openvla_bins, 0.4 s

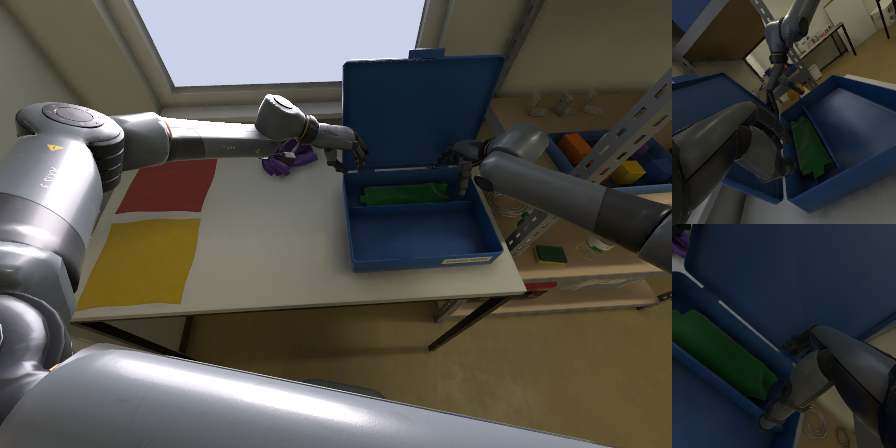R 308 -130 757, -1 52 85, -17 -84 51, 96, tips 17 -13 122, 29 104 124, 6 107 125, -18 106 122. L 39 -144 726, 33 50 80, -94 27 22, 20, tips 17 -28 123, 25 -65 125, 6 -65 125, -14 -65 121. Base. Head 10 56. Camera 1478, 0 -56 -83

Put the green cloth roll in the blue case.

128 126 133 128 127 123 199 128 140 130 127 115 129 128 116 128 129 117 127 134 130 128 126 107 106 101 128 135 128 129 121 128 128 121 128 127 121 128 128 128 128 128 128
